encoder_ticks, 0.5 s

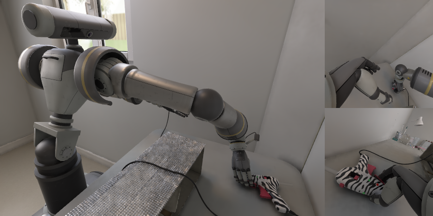R joints 41 83 -53 75 -116 89 -1, 353 -693 16, 2 -38 -92, -99 -11 2, 33, tips 12 15 104, 18 61 105, 4 61 105, -10 54 100, -23 59 92. L joints 84 -3 -88 89 48 -21 109, 469 -354 193, -54 -82 -18, -83 48 27, 70, tips 13 2 104, 17 -80 107, 3 -81 105, -10 -81 102, -22 -79 90. Torso joints 170. Camera -242 -615 516, 82 43 -38, 47 -88 1
2520,2996,1446,2901,730,3058,2034,33,12,15,104,18,61,105,4,61,105,-10,54,100,-23,59,92,3006,2015,1049,3058,2597,1805,3290,70,13,2,104,17,-80,107,3,-81,105,-10,-81,102,-22,-79,90,170

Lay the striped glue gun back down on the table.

2515,3000,1444,2905,734,3049,2036,36,12,14,104,18,62,105,4,62,105,-10,55,100,-23,61,92,3006,2015,1050,3059,2596,1804,3290,70,13,2,104,18,-84,105,4,-82,105,-10,-81,102,-23,-82,89,170
